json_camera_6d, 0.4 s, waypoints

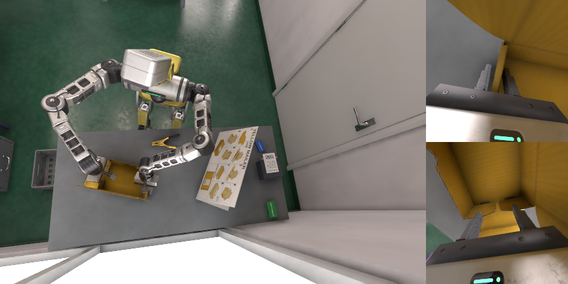R -541 154 1103, -19 30 93, -17 93 -33, 66. L -343 257 1175, -17 72 68, -98 -21 -2, 26. Base. Camera 1268, 19 -29 -94
{"right": {"position": [-0.541, 0.154, 1.103], "rotation": [0.967, 0.219, 0.128, -0.167, 0.929, -0.331], "gripper": 0.066}, "left": {"position": [-0.343, 0.257, 1.175], "rotation": [-0.125, 0.666, -0.735, -0.978, -0.209, -0.022], "gripper": 0.026}, "base": [0.000, 0.000, 0.000]}

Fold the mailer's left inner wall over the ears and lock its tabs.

{"right": {"position": [-0.544, 0.157, 1.111], "rotation": [0.968, 0.217, 0.125, -0.167, 0.931, -0.324], "gripper": 0.066}, "left": {"position": [-0.347, 0.265, 1.191], "rotation": [-0.127, 0.673, -0.728, -0.980, -0.198, -0.011], "gripper": 0.026}, "base": [0.000, 0.000, 0.000]}
